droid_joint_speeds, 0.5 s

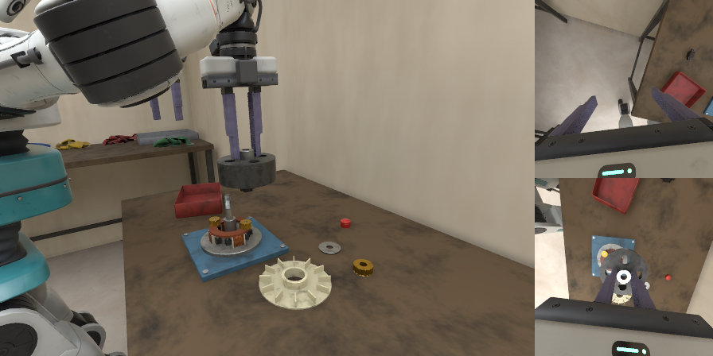R joints 76 88 -53 113 99 -111 -37, 341 -439 192, 1 0 -100, 90 -44 1, 32. L joints 125 16 -113 76 125 -87 52, 500 79 239, 0 0 -100, 0 -100 0, 128. Torso joints 350. Base. Camera -35 -801 292, 74 61 -29, 63 -78 -5

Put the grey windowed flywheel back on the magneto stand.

[-0.17, 0.34, -0.15, 0.40, 0.03, 0.40, 0.05, 0.83, 0.00, 0.00, 0.00, 0.00, 0.00, 0.00, 0.00, 0.00, 0.000, 0.000, 0.000, 0.000]
